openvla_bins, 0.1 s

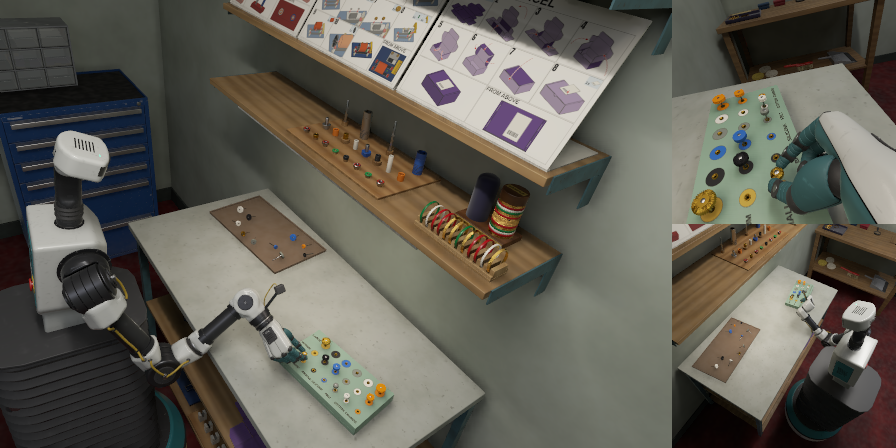R -97 373 1421, 61 53 59, 25 58 -78, 3, tips 15 34 125, 16 61 126, 6 44 69, -10 41 61, -21 39 56. Base. Camera 1189, 13 -81 -57

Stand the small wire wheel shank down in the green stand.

127 129 129 128 128 128 0 128 128 128 128 128 128 128 128 128 128 128 128 128 128 128 128 128 128
